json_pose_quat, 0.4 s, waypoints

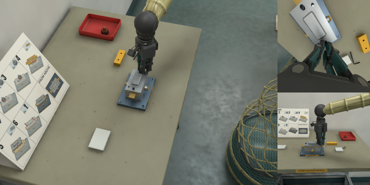R 820 23 95, 0 -1 -100, 34 -94 1, 8. Camera 931 1039 1132, -6 -65 -76, -100 8 0
{"arm": {"position": [0.820, 0.023, 0.095], "rotation": [0.005, 0.985, 0.171, 0.002], "gripper": 0.008}}

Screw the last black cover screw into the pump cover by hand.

{"arm": {"position": [0.821, 0.021, 0.095], "rotation": [0.003, 0.968, 0.251, 0.002], "gripper": 0.022}}
